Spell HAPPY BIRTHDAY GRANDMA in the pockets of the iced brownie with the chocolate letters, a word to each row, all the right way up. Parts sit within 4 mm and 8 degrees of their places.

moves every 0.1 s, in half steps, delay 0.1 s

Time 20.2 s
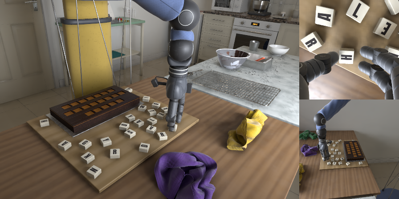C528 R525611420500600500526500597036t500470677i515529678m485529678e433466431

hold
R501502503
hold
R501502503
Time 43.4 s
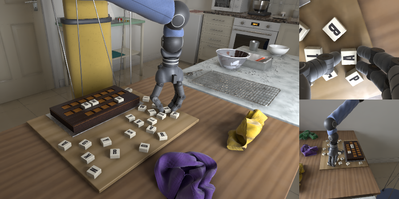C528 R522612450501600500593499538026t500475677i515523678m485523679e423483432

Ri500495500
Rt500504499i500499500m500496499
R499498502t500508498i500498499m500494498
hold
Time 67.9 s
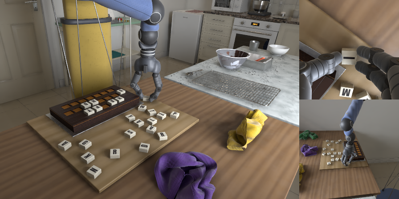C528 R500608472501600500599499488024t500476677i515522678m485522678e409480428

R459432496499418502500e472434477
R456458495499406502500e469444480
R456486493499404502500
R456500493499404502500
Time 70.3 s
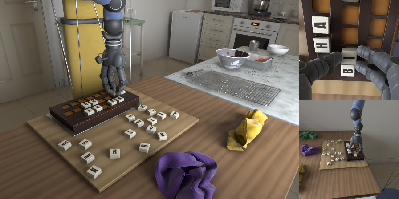C528 R466602466500600500427500568024t500476677i515522679m485522678e388456420

Rt500505498i500496498m500496499
Rt500502500i500499500m500499500
Rt500499500i500501500m500501500
Rt500498500i500502500m500502500
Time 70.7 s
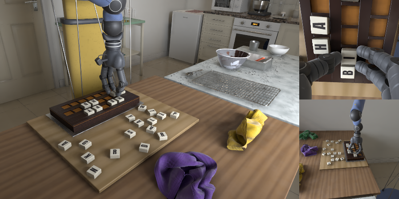C528 R466603466500600500427500568025t500476677i515523678m485523678e388457420

Rt500497500i500504500m500504500
Rt500497500
hold
hold
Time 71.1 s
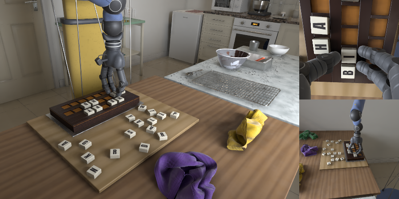C528 R466603466500600500427500568030t500473677i515525678m485525678e388457420

hold
R501498503
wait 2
R506486502501504498500t500499499
R518474497501512498500t500497499i500503500m500503500
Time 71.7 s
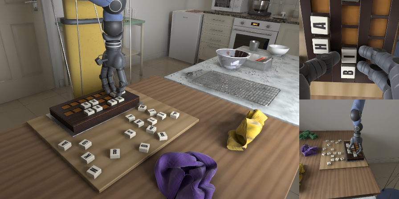C528 R466603466500600500427500568032t500472677i515526678m485526678e388457420

R556474480500534500500
R597480463500558500500t500499500i500502500m500502500e566500504
R626488451500574500500
R635494448500580500500
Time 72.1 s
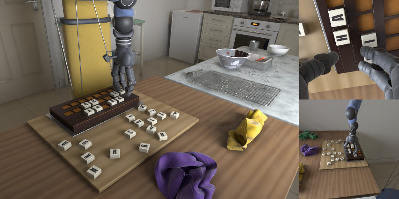C528 R481599460501600500451500587037t500470676i515529679m485529678e394456421

R637502448500582500500
R635510448498584499500e593540524
R634524447499584497500e601546531
R629532450499580497500
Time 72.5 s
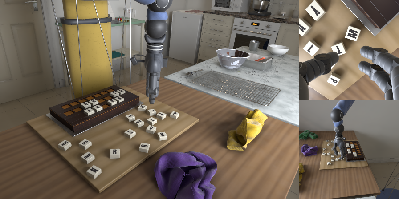C528 R509601448499600501509499600036t500470676i515529679m485529678e414462425

R604528461499562497500
R571518474496542499500
R533508487496522499500
hold
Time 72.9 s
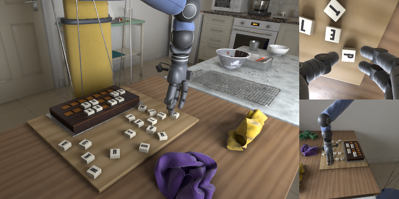C528 R529606441499600501548500588036t500470676i515529679m485529678e432471431

hold
hold
R499512502
R500524500
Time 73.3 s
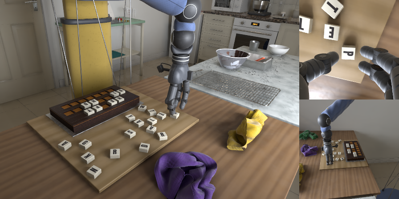C528 R529606441500600500549500587036t500470676i515529679m485529678e432472432

R499528502
R501520503t500504500i500495500m500495500
Rt500505500i500494499m500494499
Ri500494500m500494500
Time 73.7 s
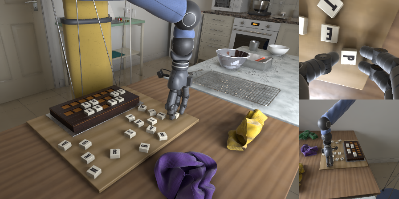C528 R530612440500600500549500587033t500472676i515527678m485527678e433475433

Rt500505500i500494500m500494500
Rt500505500i500495500m500495500
Rt500501500i500499500m500499500
Rt500503499i500497499m500498499
Rt500505498i500496498m500497498
Rt500506498i500495498m500495498
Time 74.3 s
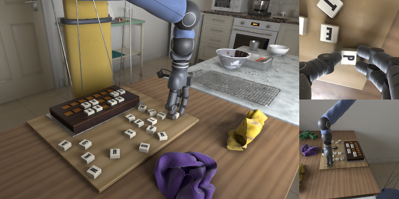C528 R529612440500600500549500587025t500475677i515523679m485523678e433475433

R499492502t500506498
R493470502500504500500
R480446502500514500500e476474484
R441434503500542500500e434474471
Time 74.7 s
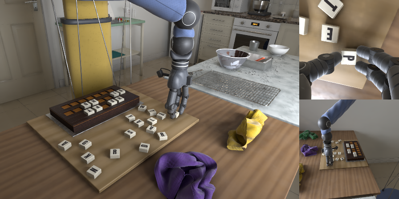C528 R529610440500600500550500587024t500476677i515522678m485522678e432474432

R400436505500572500500e392486464
R375454503501590498500e368504468
R367480503503598499500e369516478
R363498502504602501500
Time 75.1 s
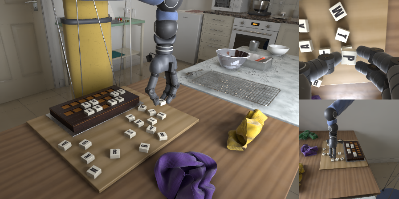C528 R512598441501600499582500557024t500476677i515522678m485522678e412470426

R363504502502604501500
R361506503502604501500
R361508503502604501500e360514507
R374506503502594501500e378506510
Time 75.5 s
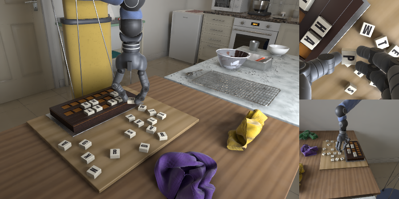C528 R483598441501600499599499486024t500476677i515522678m485522678e382475424

R403506503502574501500e404504512
R439502502500548500500
R474500502500522500500
R495498503
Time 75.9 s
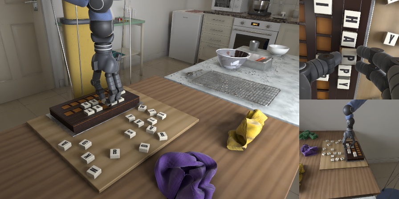C528 R461600441501600499577499436024t500476677i515522678m485522678e361475426

hold
hold
R499504502499500502500
R500512500499502502500
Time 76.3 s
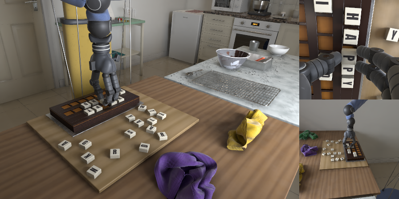C528 R461600441501600500575499434024t500476677i515522678m485522678e360476426

R502514501
R501510503
R501506503
Rt500504498i500497499m500497499
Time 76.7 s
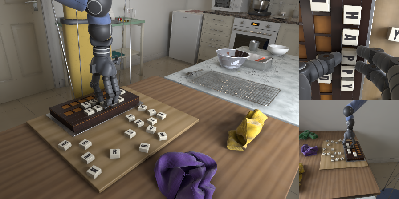C528 R461603440500600500575500433024t500476677i515522678m485522678e361477427

Rt500501500i500499500m500499500
Rt500499500i500501500m500501500
Rt500498500i500502500m500502500
Rt500497500i500503500m500503500
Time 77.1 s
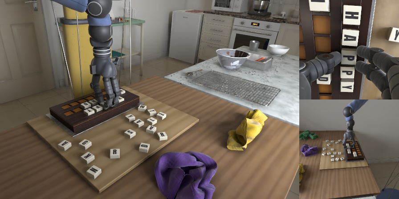C528 R461603440500600500575500433025t500475677i515523678m485523678e362477427

hold
hold
hold
hold
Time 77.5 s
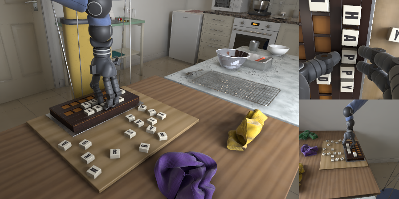C528 R461603440500600500575500433030t500472677i515525678m485525678e362477427

hold
hold
R504486501500502500500
R512476495500504500500t500497500i500503500m500503500
R546474472500512500500t500498500
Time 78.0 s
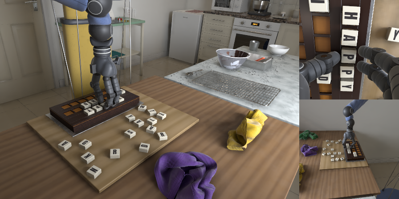C528 R462602440500600500574500433031t500472677i515525678m485526678e362477427

R583484448500522500500e570500490
R611498432500530500500e601508491
R620510424500534500500e614516497
R622518423498536499500e618522505
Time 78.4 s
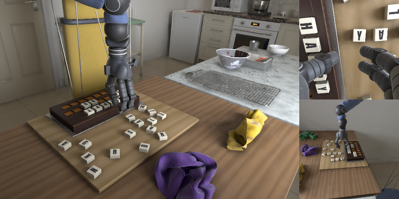C528 R479600428500600501562501421036t500470677i515528678m485528678e375477425

R622520423498536499500e626522512
R622518423496534499500e633520518
R615514427496532499500e631518524
R589508444496526499500e600512522
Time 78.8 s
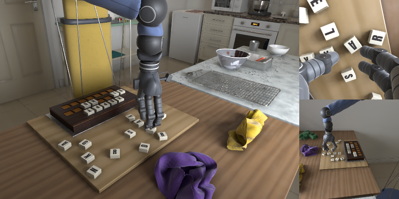C528 R505605412499600501540501408036t500470677i515528678m485528678e402481427

R557502465497516497500
R524498484497508497500
R505496497
hold
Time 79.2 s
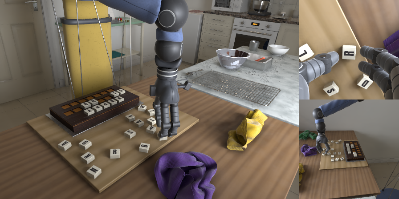C528 R515606405500600500530500405036t500470677i515528678m485528678e416482430

hold
R504512501
R504526501
R501528503
